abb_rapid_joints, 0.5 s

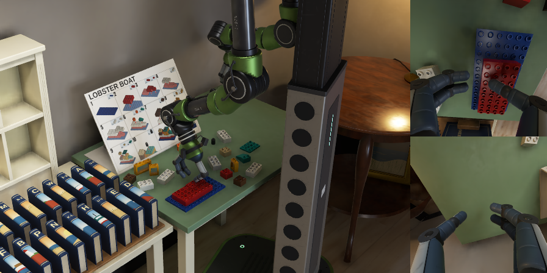R joints 18 -13 93 -38 -91 -72, 308 -365 876, 0 0 -100, 54 84 0, 42, tips 0 -30 146, 12 29 147, -12 29 147. L joints -16 -14 75 -2 -100 -2, 228 184 774, 0 0 -100, -95 31 0, 30, tips 0 24 130, 12 -22 130, -12 -24 131. Torso joints 830. Base. Camera -534 1718 1967, 36 -78 -51, -91 -42 1
T_ROB_R: MoveAbsJ [17.6,-13.4,92.9,-38.4,-91.4,-71.7], vmax, fine, tool0;
T_ROB_R: g_MoveTo 41.6;
T_ROB_R: Set_thumb [0.0,-30.0,145.6];
T_ROB_R: Set_index [11.5,28.6,146.8];
T_ROB_R: Set_middle [-11.5,28.6,146.8];
T_ROB_L: MoveAbsJ [-15.7,-14.4,74.8,-1.9,-100.1,-2.2], vmax, fine, tool0;
T_ROB_L: g_MoveTo 30.1;
T_ROB_L: Set_thumb [0.0,24.3,129.7];
T_ROB_L: Set_index [11.5,-22.3,130.0];
T_ROB_L: Set_middle [-11.5,-23.6,131.4];
Set_torso [830.4];
Set_base [0.0,0.0,0.0];

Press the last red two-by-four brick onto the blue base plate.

T_ROB_R: MoveAbsJ [17.5,-13.3,92.8,-38.4,-91.5,-71.6], vmax, fine, tool0;
T_ROB_R: g_MoveTo 42.1;
T_ROB_R: Set_thumb [0.0,-29.8,144.9];
T_ROB_R: Set_index [11.5,28.8,147.3];
T_ROB_R: Set_middle [-11.5,28.8,147.3];
T_ROB_L: MoveAbsJ [-15.8,-11.4,66.7,-1.9,-95.2,-1.9], vmax, fine, tool0;
T_ROB_L: g_MoveTo 30.0;
T_ROB_L: Set_thumb [0.0,24.2,129.8];
T_ROB_L: Set_index [11.5,-22.6,130.9];
T_ROB_L: Set_middle [-11.5,-22.6,130.4];
Set_base [0.1,0.0,0.0];
